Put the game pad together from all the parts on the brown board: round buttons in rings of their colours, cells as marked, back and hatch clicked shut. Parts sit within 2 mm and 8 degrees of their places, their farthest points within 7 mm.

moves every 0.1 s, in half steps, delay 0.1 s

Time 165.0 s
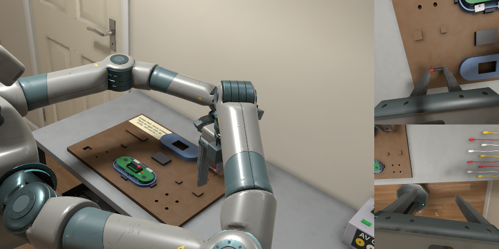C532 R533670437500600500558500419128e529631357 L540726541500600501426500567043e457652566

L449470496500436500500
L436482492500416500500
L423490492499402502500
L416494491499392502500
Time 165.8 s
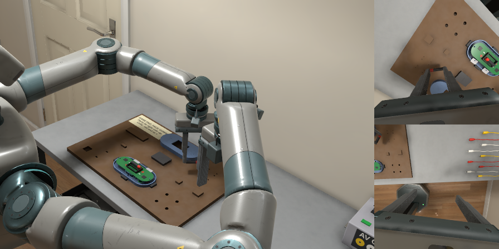C532 R533670437500600500558500419128e529631357 L519720539500600500402500478043e443645581

L411498490499386502500
L411498490500384500500
L411498490500384500500
L411498490500384500500
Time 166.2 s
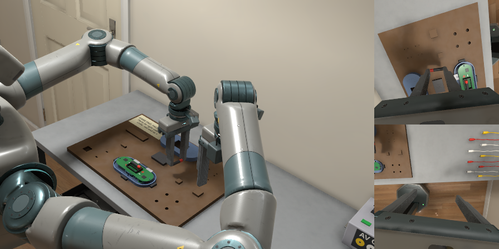C532 R533670437500600500558500419128e529631357 L505721537500600501434501425043e436642588

L413498489497386500500e454478529
L413498489497386500500
L411500490499386502500
L411498490499386502500
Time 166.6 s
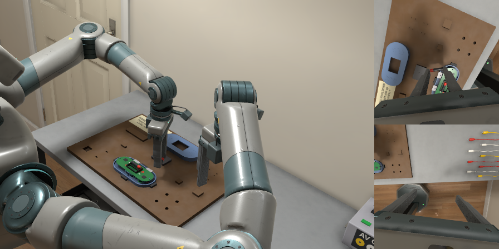C532 R533670437500600500558500419128e529631357 L492721536501600500491500400043e428638593

L414500490499388502500
L418500491499394502500
L428500492499408502500e467482514
L443504493499426502500e475486511
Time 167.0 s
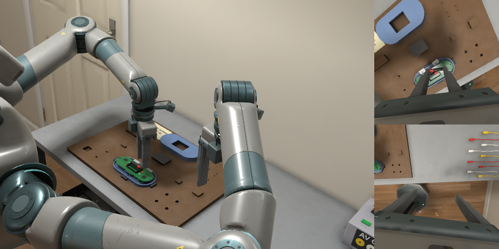C532 R533670437500600500558500419128e529631357 L479721534501600500549500413043e421635596

L459506496500448500500e485492505
L476508498500468500500
L486508498
L493508499
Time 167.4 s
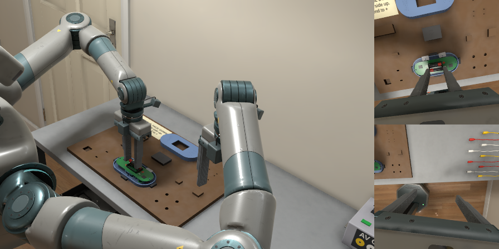C532 R533670437500600500558500419128e529631357 L473722534501600500571500429043e419634597

hold
L497504500
hold
hold
